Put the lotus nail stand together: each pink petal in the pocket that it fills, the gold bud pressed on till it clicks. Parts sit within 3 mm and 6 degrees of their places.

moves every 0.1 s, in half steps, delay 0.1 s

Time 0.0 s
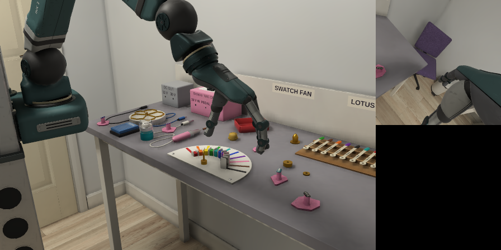C520 R519563405500600500576500435096t515488623i521606624m504606625e435471472

hold
Rm500498500
Ri498500500m500481499
Ri496500500m500456485
Ri495500500m501444462
Rm502457456
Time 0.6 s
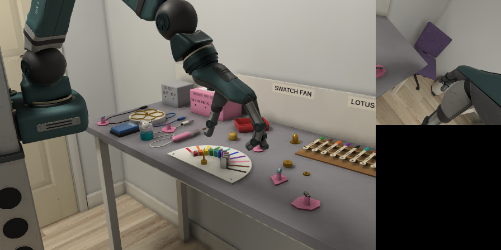C520 R519563405500600500576500435081t515488623i518606624m504563611e435471472

Ri498500500m502481467
Rm501495486
Rm501498493
Rt500501500i499499500m500500495
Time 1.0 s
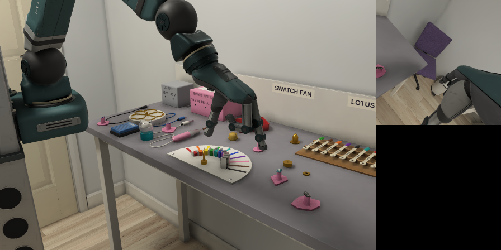C520 R519563405500600500576500435071t515488623i516605624m506544579e435471472

Rt500511501i499489501
R502500502t500514501
R507500505500496502500t500515501i500485501
R513500508499492504500t500513500i500487500
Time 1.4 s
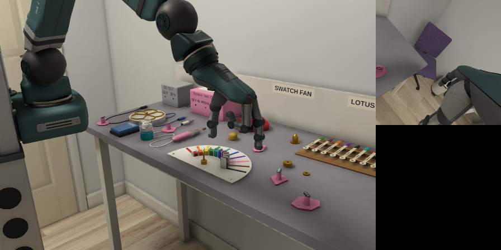C520 R520563405499600500577501436052t515501624i515593625m506544574e435471472

R524500513497488505500t500513500i500487500
R533500519497484507500t500513500i500488500
R540500526497480508500t500512500i500488500
R547506530495476511500t500510500i500488500
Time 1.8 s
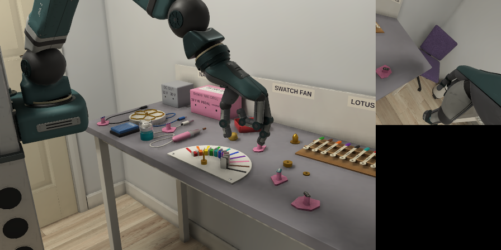C520 R526563409494600497584503446029t515516624i515577625m506544574e439473473

R551514531495474511500t500509500i500488500
R553524533495474511500t500509500i500495500
R553534533495474511500t500508500i500495500
R554546535495474511500t500504499i500494499
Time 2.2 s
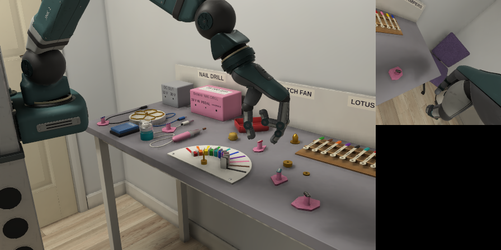C520 R537568416486599491592510463014t515526625i515567625m506544574e448480472

R551558533494474511500t501513496i502482495m500500497
R551564533493472509500t500505499i501494499m500499500
R552566535493474509500t501512497i502490497m500500498
R552568535495474509500t499497501i499505502m500500502
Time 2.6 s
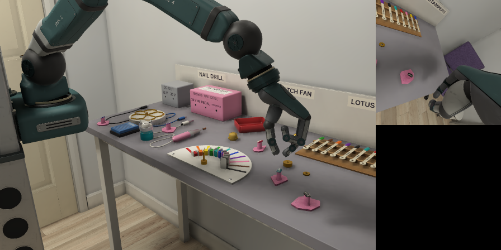C520 R548581422481597484597516482000t516535622i517556623m506543573e458490471

R551568533495474509500t499494502i498508502
R551568533495474509500
R547562532495476509500i499506501
R542556528495480507500
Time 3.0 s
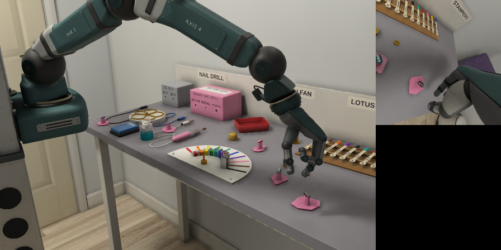C520 R559596429478595476597523500008t515530624i515563625m506544574e468505472

R533544521497484505500
R525532517496488503500
R516520512498492502500
R507510505
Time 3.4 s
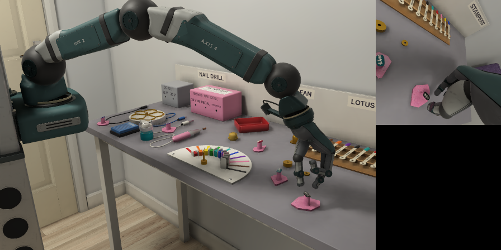C520 R564604432477593472596526509009t515529624i515564625m506544574e473514472

R502504502
hold
hold
hold
R498504500
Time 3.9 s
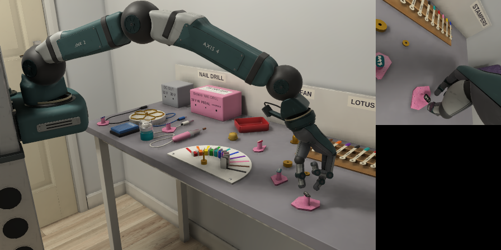C520 R565604433477593472596526509010t515529624i515564625m506544574e473515473

R496510503
R494516503
R494520503498498498500
R494524503
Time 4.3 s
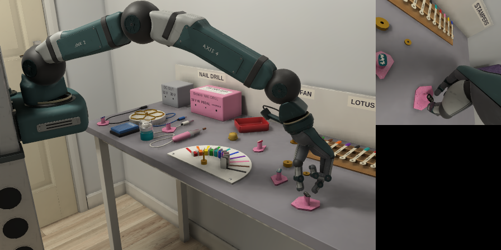C520 R564607433478593472596526510010t515529624i515564625m506544574e473515473

R496524503500500500500
R500518500
R500512500
R500504500
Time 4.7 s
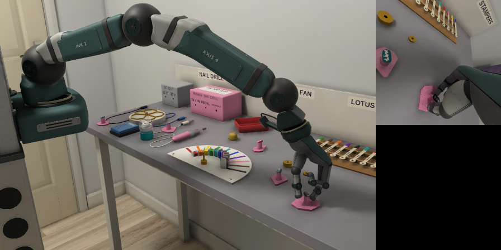C520 R563611433478593472596526510010t515529624i515564625m506544574e474516472

hold
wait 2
Rt500506500i500496500
hold
Ri500496500
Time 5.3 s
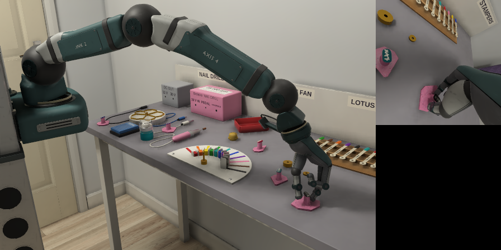C520 R563612433478593472596526510006t515532625i515563625m506544574e474517472

Rt500505500i500495500
Rt500501500i500499500
Rt501504498i501496498m500500499
R500494500t501508497i501493497m500500497
R500488500t501511497i501491497
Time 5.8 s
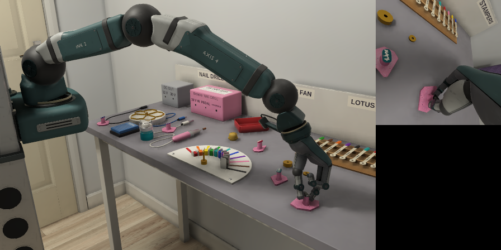C520 R563611433478593472596526510001t515535624i516559625m506544573e474516472

R500476500t501509497m500500497
R500468500m500500497
R498466500t501508497i502490497m500500497
R498470500m500500497
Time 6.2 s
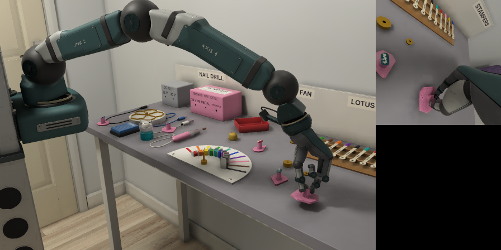C520 R563605433478593472596526510000t515537623i516559625m506544570e473513473

R500482500m500500497
hold
Ri501491497m500500497
hold
R498500500
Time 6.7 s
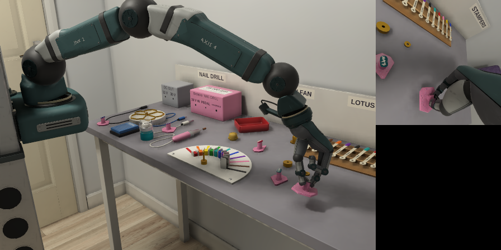C520 R563603433478593472596526510000t515537623i516558625m506544566e472512473

R493498507502502502500t501508498m500500497
R486498518505506503500
R468496545511516505500
R450492570517526506500
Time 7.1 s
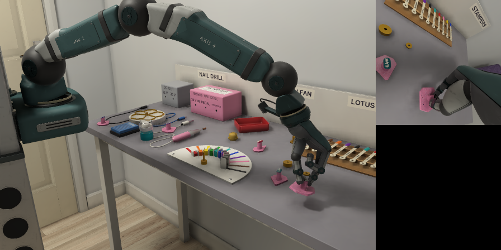C520 R562603435476594474596527508000t515537624i516558625m507544563e472510474

R436484588520532509500
R429482595522534511500
R426480602520534513500
R426478602518534514500
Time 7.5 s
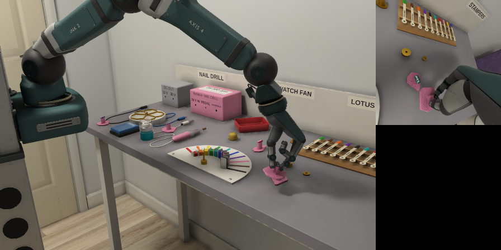C520 R548600453467594493594532491000t515537624i516558625m507544563e466495480

R426476602518534516500
R426476602516534516500
R426478604512532516500
R426478604511532519500
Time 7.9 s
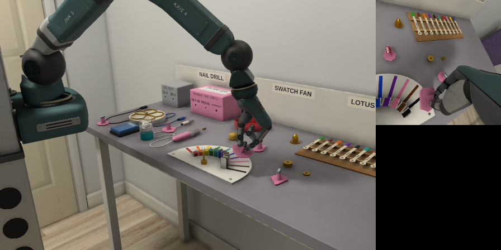C520 R530594479459590517585545471000t515537624i516558625m507544563e456480492

R426478604509530519500
R426478604507528519500
R426482604505526520500
R426488604503524520500
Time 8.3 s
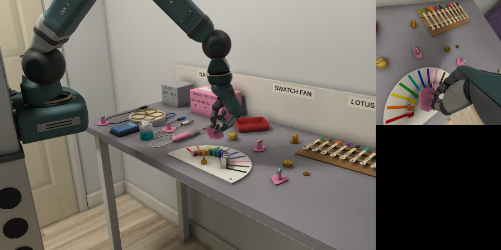C520 R515590499454583530572555458000t515537624i516558625m507544563e449473498

R426496606499522518500
R426504606497520519500
R426510604495518519500
R428512603492516517500
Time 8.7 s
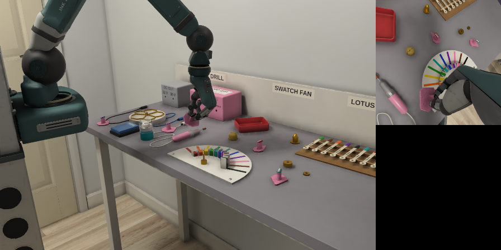C520 R496589525448576539554565446000t515537624i516558625m507544563e442469510

R426514604488512518500
R426516604486510516500
R428516601484508512500
R428516601483506511500
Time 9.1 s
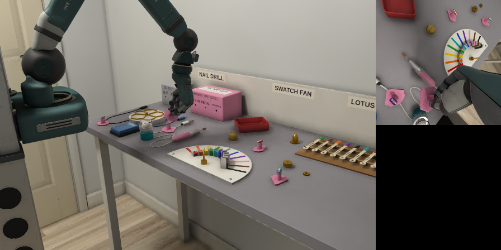C520 R480592548443573537541565436000t515537624i516558625m507544563e439469523

R428516601481504509500
R430514601479504507500
R430512603477504505500
R432512603476502501500
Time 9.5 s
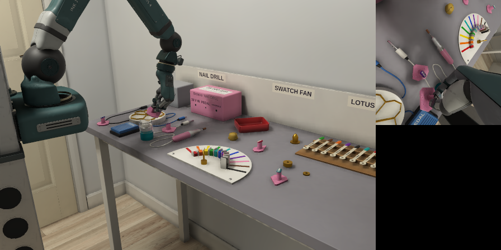C520 R463595571440575528535556425000t515538624i516558625m507544563e436473539

R437508596478502499500
R445506583479502497500
R464504556486502498500
R484502529494502499500t502507498m500501500
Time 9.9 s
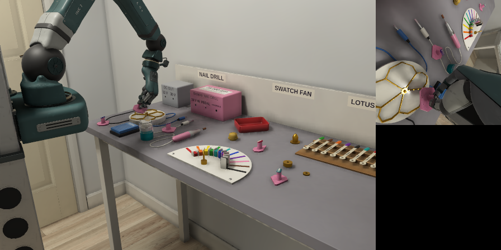C520 R448597590442580515535541416000t515538624i516558625m507544563e430480552

R499500508
hold
hold
hold
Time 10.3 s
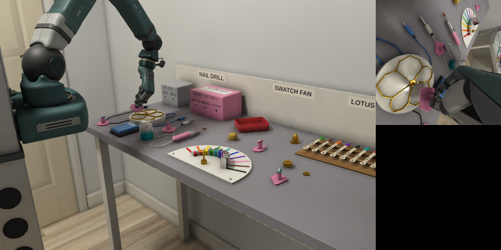C520 R447597592443581514534540415000t516537624i516558625m507545563e430480553

R500500500500500500500
hold
R502502500
R504508501500498502500
R506514501501496504500
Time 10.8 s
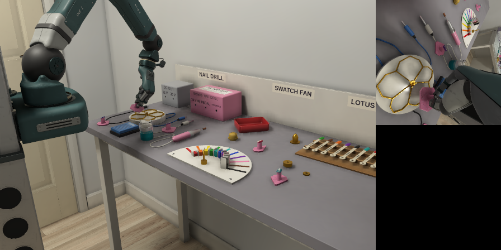C520 R447598592442580515534540415000t516537624i516558625m507545563e430480553

R506518501
R504518501
R502514500
R500512500
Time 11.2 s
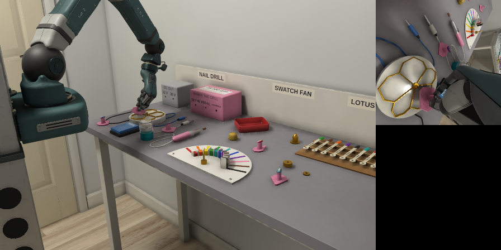C520 R449601592441579514535541416000t516537624i516558625m507545563e432483555

R500510500
R500506500
hold
hold
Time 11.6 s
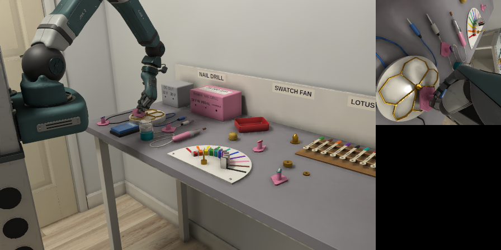C520 R449603592441579514535541416000t516537624i516558625m507545563e433484556

R500500500
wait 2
Rt501504499i501495499
Rt500499500i500499500
Rt500498500i500502500
Rt500496500i499504500
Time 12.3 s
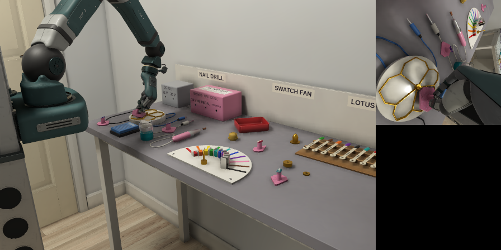C520 R449603592441579514535541416001t515536624i516559625m507545563e433484556

Rt500497500
Ri500503500
Rt500497500i500501500m500498503
Rt500497500i500501500m500499504
